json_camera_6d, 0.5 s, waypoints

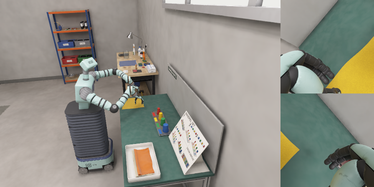R -16 109 2086, -3 90 44, 99 -3 11, 59, tips 12 3 105, 18 75 106, 3 75 105. L -54 -3 2264, -5 90 44, -99 0 -13, 19, tips 13 -24 105, 18 -55 106, 3 -55 105. Base. Camera 1131, -4 -89 -45
{"right": {"position": [-0.016, 0.109, 2.086], "rotation": [-0.115, -0.440, 0.890, 0.993, -0.028, 0.115], "gripper": 0.059, "thumb": [0.012, 0.003, 0.105], "index": [0.018, 0.075, 0.106], "middle": [0.003, 0.075, 0.105]}, "left": {"position": [-0.054, -0.003, 2.264], "rotation": [0.116, 0.446, -0.888, -0.992, 0.004, -0.127], "gripper": 0.019, "thumb": [0.013, -0.024, 0.105], "index": [0.018, -0.055, 0.106], "middle": [0.003, -0.055, 0.105]}, "base": [0.000, 0.000, 0.000]}

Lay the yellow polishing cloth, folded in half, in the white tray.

{"right": {"position": [-0.008, 0.121, 2.175], "rotation": [-0.113, -0.437, 0.892, 0.993, -0.091, 0.081], "gripper": 0.060, "thumb": [0.012, 0.003, 0.105], "index": [0.018, 0.075, 0.106], "middle": [0.003, 0.075, 0.106]}, "left": {"position": [-0.054, -0.003, 2.265], "rotation": [0.116, 0.446, -0.888, -0.992, 0.004, -0.127], "gripper": 0.018, "thumb": [0.013, -0.023, 0.104], "index": [0.018, -0.055, 0.106], "middle": [0.003, -0.056, 0.105]}, "base": [0.000, 0.000, 0.000]}
